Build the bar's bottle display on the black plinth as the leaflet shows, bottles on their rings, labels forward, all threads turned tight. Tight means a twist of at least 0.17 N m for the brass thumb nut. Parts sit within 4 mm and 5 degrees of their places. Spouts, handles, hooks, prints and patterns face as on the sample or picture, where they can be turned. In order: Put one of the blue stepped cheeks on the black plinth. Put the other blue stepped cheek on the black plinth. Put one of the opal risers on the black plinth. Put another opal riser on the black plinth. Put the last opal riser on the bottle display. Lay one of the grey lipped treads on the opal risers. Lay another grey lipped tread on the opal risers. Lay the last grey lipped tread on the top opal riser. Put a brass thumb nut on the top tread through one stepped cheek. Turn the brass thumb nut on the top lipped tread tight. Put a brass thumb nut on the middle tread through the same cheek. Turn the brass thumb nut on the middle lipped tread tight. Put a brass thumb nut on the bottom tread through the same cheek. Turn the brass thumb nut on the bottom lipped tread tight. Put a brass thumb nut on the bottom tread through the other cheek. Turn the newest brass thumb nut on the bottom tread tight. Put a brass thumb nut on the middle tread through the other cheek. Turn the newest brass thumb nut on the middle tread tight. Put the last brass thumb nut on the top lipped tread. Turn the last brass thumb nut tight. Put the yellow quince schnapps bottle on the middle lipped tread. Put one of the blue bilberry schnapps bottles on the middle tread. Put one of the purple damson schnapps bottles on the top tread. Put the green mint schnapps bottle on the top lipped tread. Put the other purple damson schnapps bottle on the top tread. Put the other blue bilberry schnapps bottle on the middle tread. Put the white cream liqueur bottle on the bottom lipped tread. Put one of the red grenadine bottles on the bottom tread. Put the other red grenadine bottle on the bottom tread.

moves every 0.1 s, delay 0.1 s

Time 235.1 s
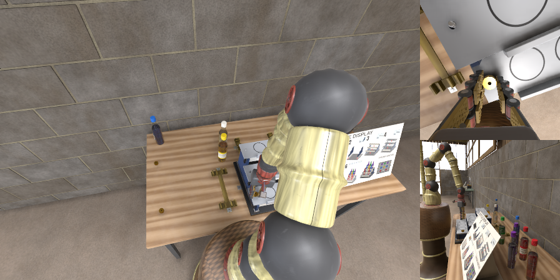C551 R558717344499600499596500473022e549551308

R501498499500562500500
R501498499500562499500
R501498499500562499500
R501498499500562500500
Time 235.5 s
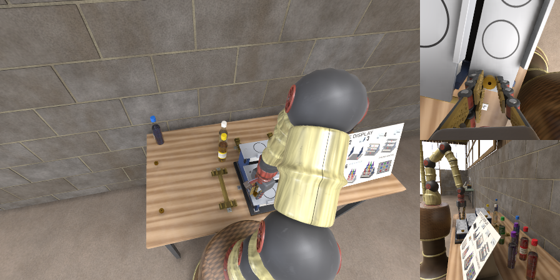C551 R557717344500600500539500408022e549550308

R501498498500562500500
R500498499500562500500
R500498499500562500500e498500499
R500498499500561500500
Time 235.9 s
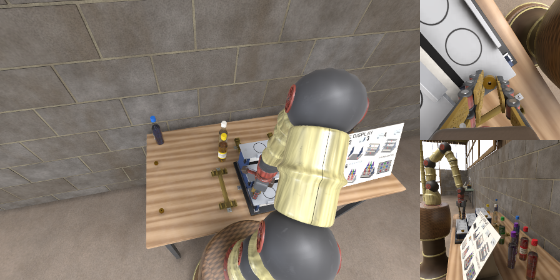C551 R557718344499600500452500412022e549550308

R500498499500561500500
R500498499500561500500
R500498499500548500500
R500498499500524500500
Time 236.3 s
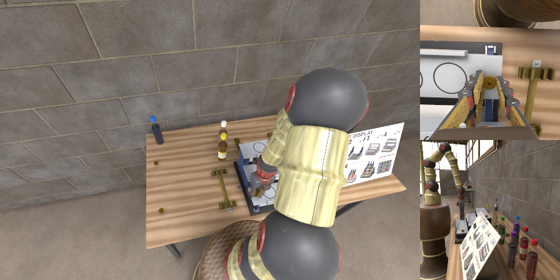C551 R557717345500600500402500483022e548550308

R500498499500507500500
hold
hold
R499498499500500500511
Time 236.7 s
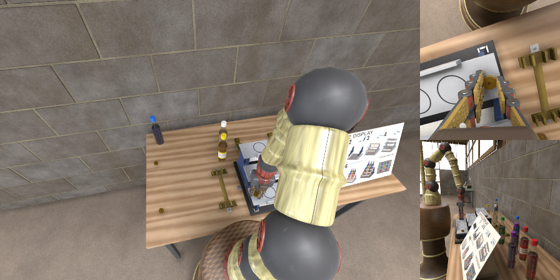C551 R557717345500600500400500504022e548550308

hold
hold
hold
hold
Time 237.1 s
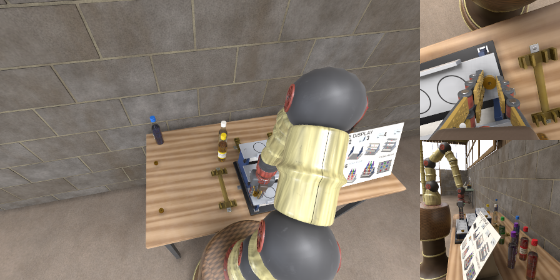C551 R557717345500600500400500505022e548550308

hold
hold
hold
R501498499500486500500
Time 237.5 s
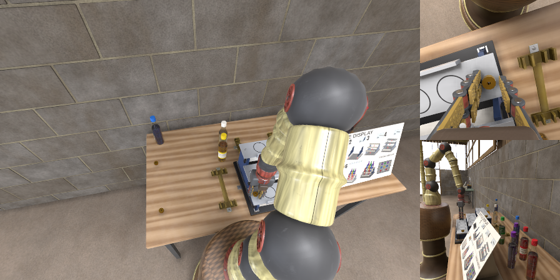C551 R557717345500600500400500504033e548550308

R501498498500462500500
R500499498500445500500
R500499498500440500500
R500499498501439500500
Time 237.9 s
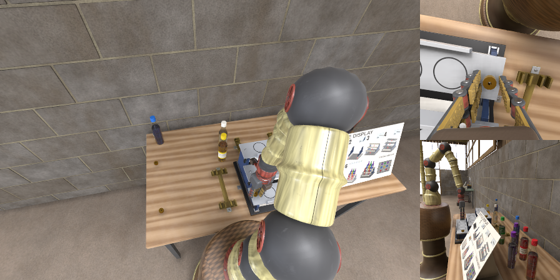C551 R557717345500600499414500449033e548550308

R501498498501439500500
R501498498500439500500
R500499499500439500500
R500499499500439500500
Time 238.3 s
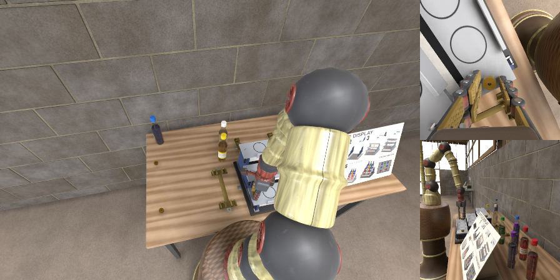C551 R557717344500600500486500401033e548550308

R501499499500438500500
R501498499500438500500
R501499499500439500500
R500499500500439499500
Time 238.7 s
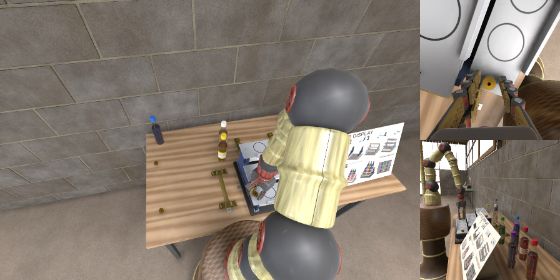C551 R558717344500600500569500428033e548550308

R500499500500439500500
R500498500500439500500
R500498499501439500500
R499498499501438500500
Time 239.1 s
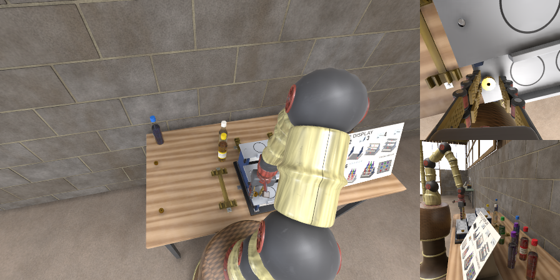C551 R558717345500600500600500509033e548550308

R499499499500439500500
R499499500500439500500
R499499500500439500500
R499498499500438499500
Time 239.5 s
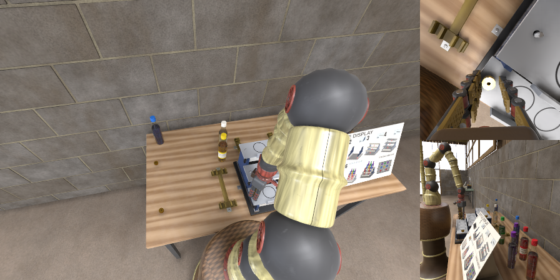C551 R557717345499600500555501583033e548550308

R499498499501438499500
R499499498500452500479
R500499499500477500500
R500499499500494500500
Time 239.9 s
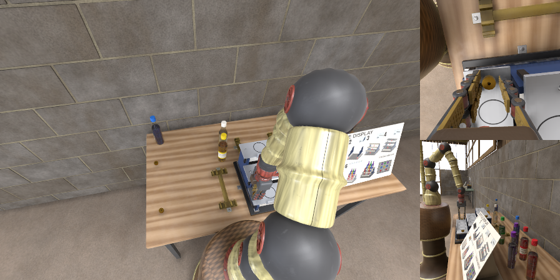C551 R557717345500600500482501598033e548550308

R500498499
hold
hold
hold
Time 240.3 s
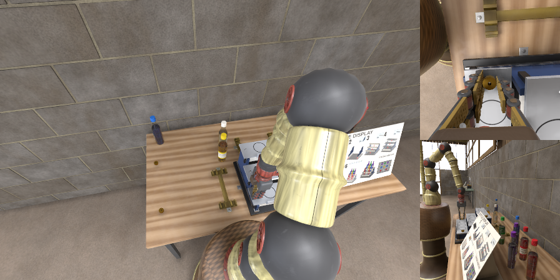C551 R557717345500600499481501598023e548550308

hold
hold
hold
R501498500501514500500
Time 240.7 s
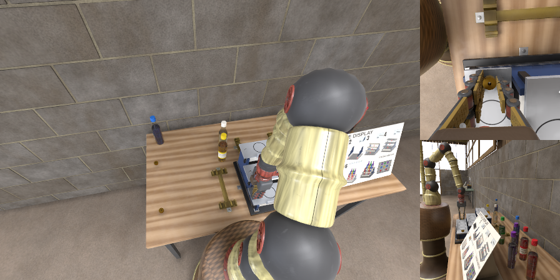C551 R557717345500600499481501598022e548550308

R501498500501537500500
R501498500501555500500
R501498500501561500500
R501498500501562500500
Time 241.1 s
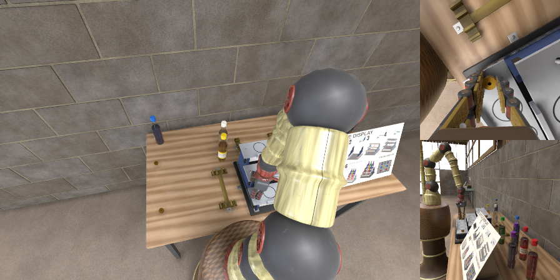C551 R557717345500600499537501593022e548550308

R501498500501562500500
R501498499501562500500
R501498499501562500500
R501498499501562500500
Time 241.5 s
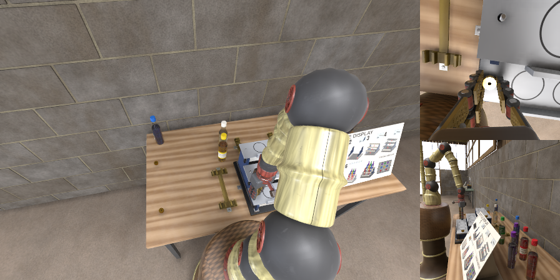C551 R557717345499600499596501529022e548550308

R501498499500562499500
R501498499500562499500
R501498498500562500500
R501498498500561499500
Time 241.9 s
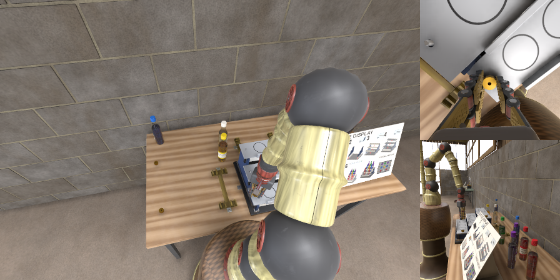C551 R558717344499600500582500443022e549550308

R500498498500561499500
R500498499500562500500
R500498499500562500500
R500498499500561500500
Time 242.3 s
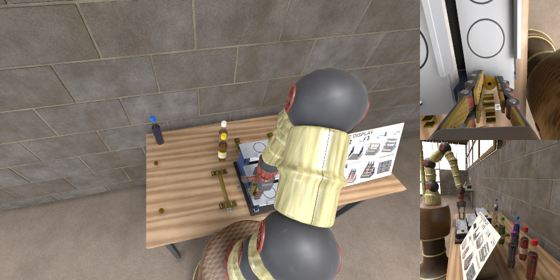C551 R557717344500600500506500400022e549550308

R500498499500561500500
R500498499500562500500
R500498500500563500500
R500498499500563500500
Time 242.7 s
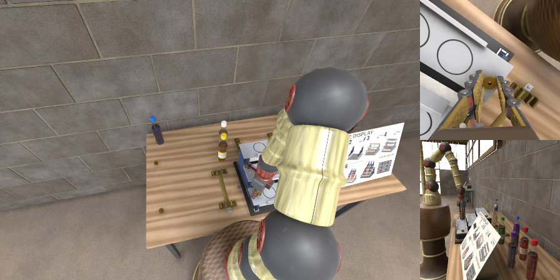C551 R557717345499600500427499432022e548550308

R500498498500563500500
R500498498500550500500
R499498499500527500500
hold
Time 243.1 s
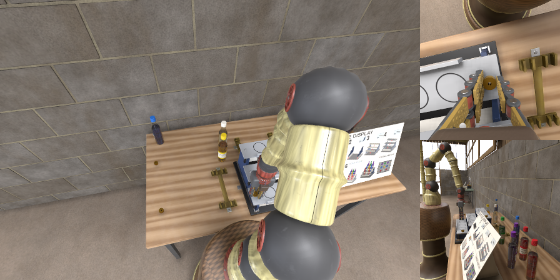C551 R557717345500600500400500501022e548550309

R500498500
hold
R500498499500501500512
hold
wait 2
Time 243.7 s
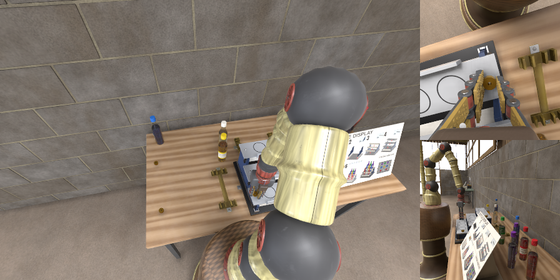C551 R557717345500600500400500504023e548550309

hold
hold
R500495499
R500489499
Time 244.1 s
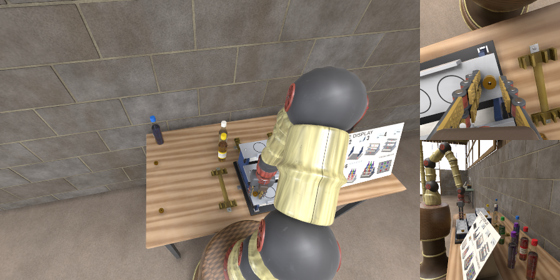C551 R557717345500600500400500504034e548550309

R496483497500498500500
R490481494500494500500
R480484491500486500508
R467490487500477500500
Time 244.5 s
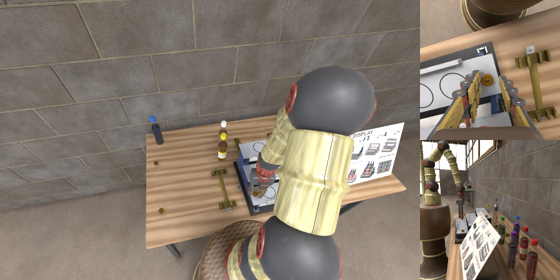C551 R555711344500600500400500500034e546546303

R459497486500469500500
R457501486500463500500
R458504488499460501500
R460505490499459501500
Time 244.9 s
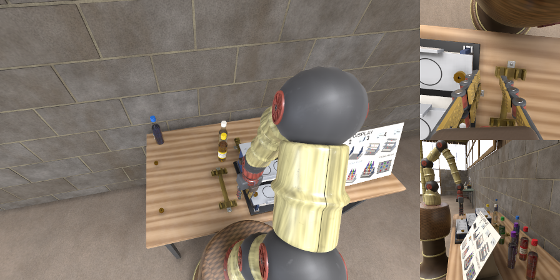C551 R540709339501600500409501459038e538544298

R462506492500459501500
R463506494500459502500
R464506495499459502500
R466506496499458501500
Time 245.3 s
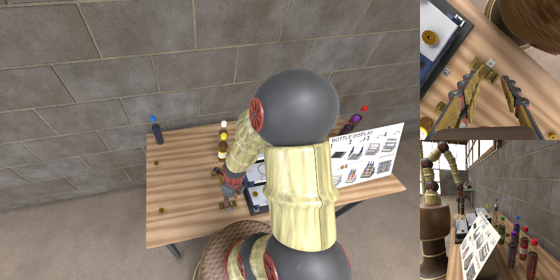C551 R524712336501600500448501415042e531545299

R466507496500458501500
R467507496500458502500
R467507497500458502500
R467506499500458501500
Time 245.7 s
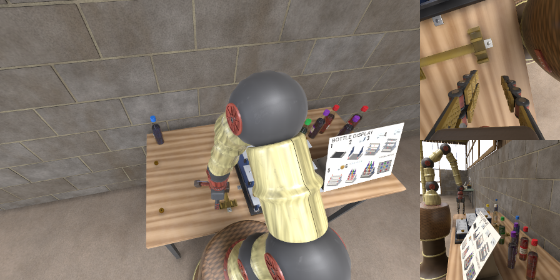C551 R509715334501600500506500400042e523548301

R467507499500458501500
R468507499500458501500
R468507499499458501500
R467507500499458501500
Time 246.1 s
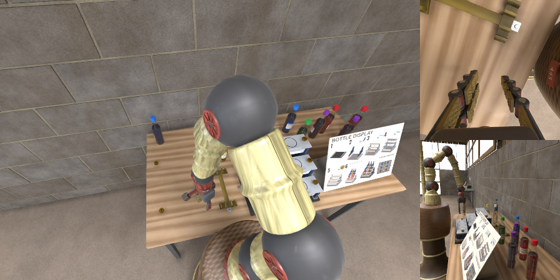C551 R496719333501600500563500422042e514551303

R466508500500458501500
R467508500500458501500
R466508500500459501500
R464508500500459501500
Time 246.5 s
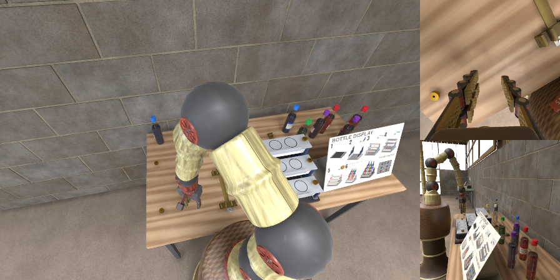C551 R481722333501600500596499473042e505555305

R463508500500459501500
R462508500499459501500
R460509499499460501500
R458509498500462501500
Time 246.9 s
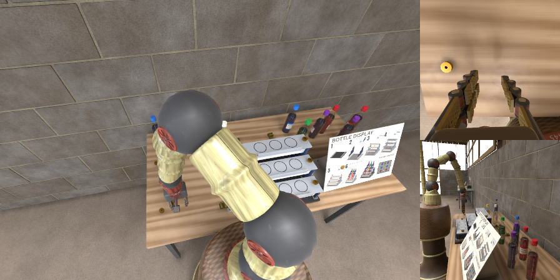C551 R466726333501600500595499532042e495560306

R460509498500467501500
R465507498500473501500
R473505498500481501500
R482503498500489502500
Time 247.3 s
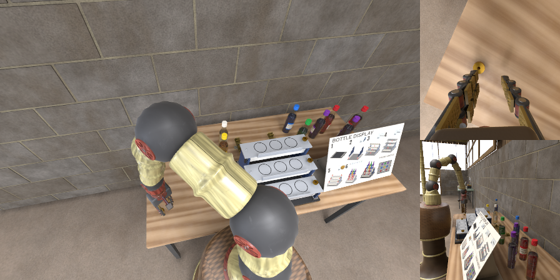C551 R449731332501600500568499573042e484566306

R491501498500494501500
hold
hold
hold
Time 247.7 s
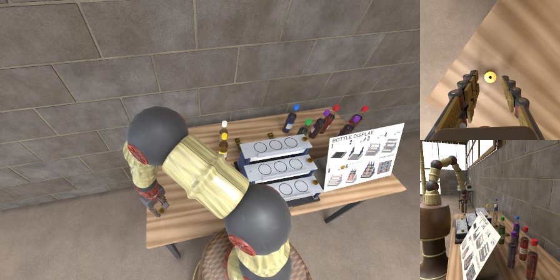C551 R443732331501600500559500581042e481568306

hold
hold
R501498501
hold
hold
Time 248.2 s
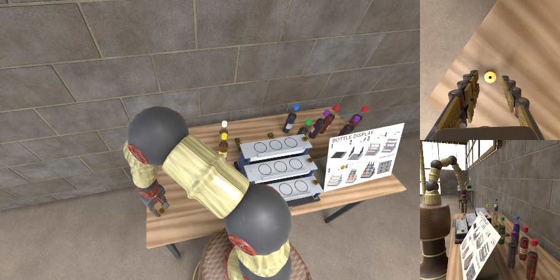C551 R444732332500600500559500581042e481568306

hold
R502503499500500501500
R502508499
R502511499
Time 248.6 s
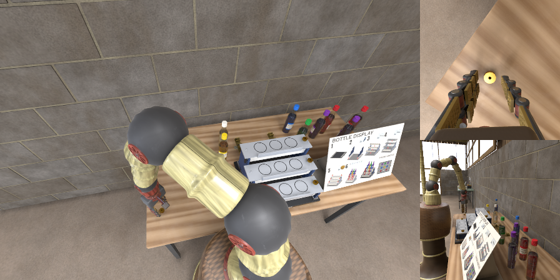C551 R444733332500600500559500581042e481568306

R501512500
R501510499
R501507499
R501502500
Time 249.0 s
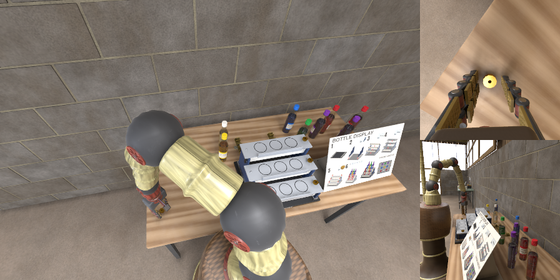C551 R444738331500600500559500581042e478572308

R501500500
hold
R501498500500500500470
hold
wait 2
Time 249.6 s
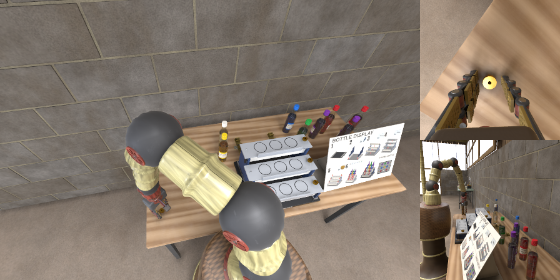C551 R444739332500600500559500581042e478573308

hold
hold
hold
hold
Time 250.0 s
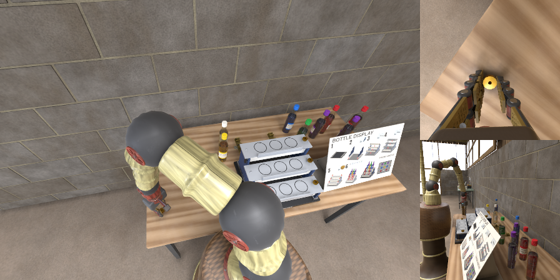C551 R444739332500600500559500581023e478573308

hold
hold
hold
hold
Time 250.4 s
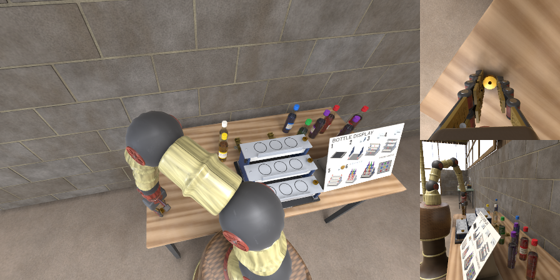C551 R444739332500600500559500581022e478573308

hold
hold
R503493500
R507486501500498500500
R519478505500494500500
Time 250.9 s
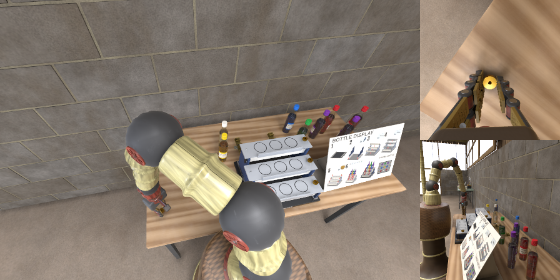C551 R444738332500600500559500581022e480571308

R534475509500490500500
R546473514500485500500
R553473516500480500500
R555474516500476499500
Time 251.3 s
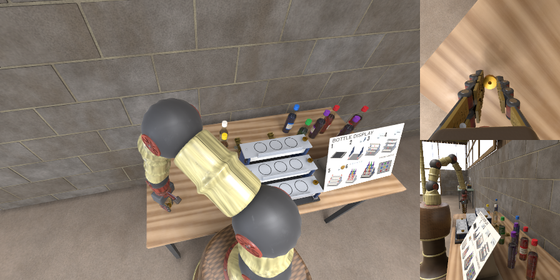C551 R456729336499600500547501588022e490563308

R555476516501474499500
R555478516501472499500
R555478515501470499500
R554479515501469498500
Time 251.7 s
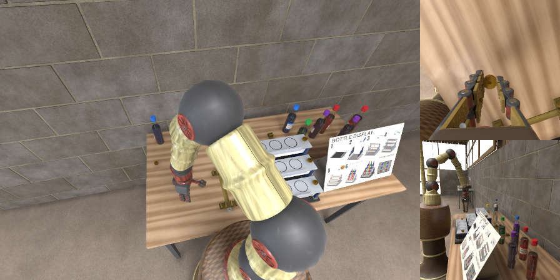C551 R478719343498600500511501599022e507554308

R554479516501469498500
R554480516500469498500
R554480516500469499500
R555480516501469498500
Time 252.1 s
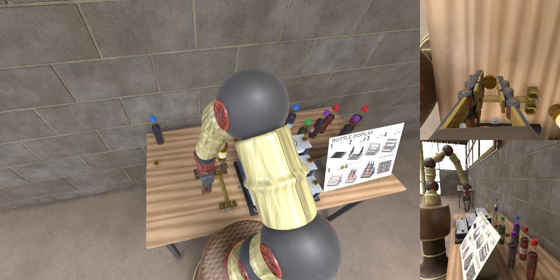C551 R500710350498600500467500594022e521548305

R555480516501469498500
R556481516500470498500
R556482516500472499500
R556483517501474499500
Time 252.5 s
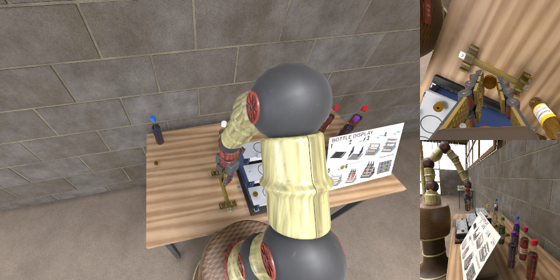C551 R525702358498600499426499567022e535544301

R554485516501477498500
R547489513500482498500
R538494511500487498500
R525499507500492499500
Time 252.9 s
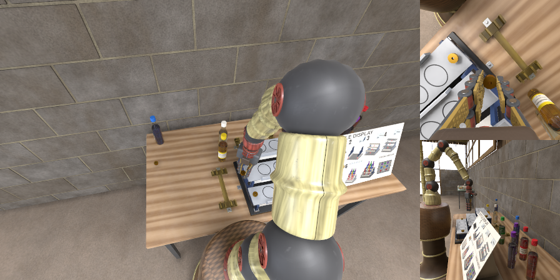C551 R544697363498600500410499544022e540543301

R514503504500496499500
hold
hold
hold
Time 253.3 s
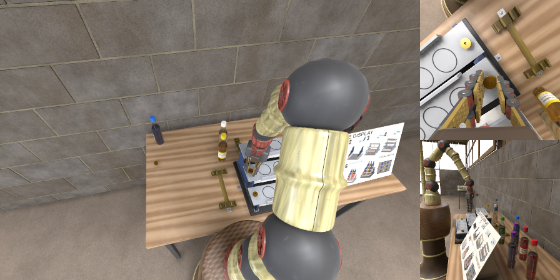C551 R551698366499600499407500537022e543544304

hold
hold
hold
hold
R499499498
